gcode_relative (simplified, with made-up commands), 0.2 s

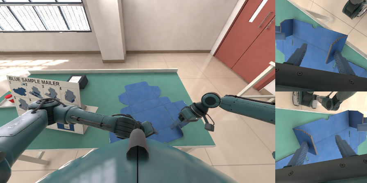R 327 -209 77, -16 48 -86, -28 82 50, 70. L 276 -58 77, 16 -48 -86, -27 82 -51, 70. Base. Head 0 46. Camera 110 0 565, 70 0 -72, 0 -100 0

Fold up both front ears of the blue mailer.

T1 G91 G1 X-3.8 Y11.8 Z-15.4 A5.4 B1.9 C0.1 S70.0
T2 G91 G1 X4.2 Y-12.0 Z-15.3 A-5.3 B-1.9 C0.0 S70.0
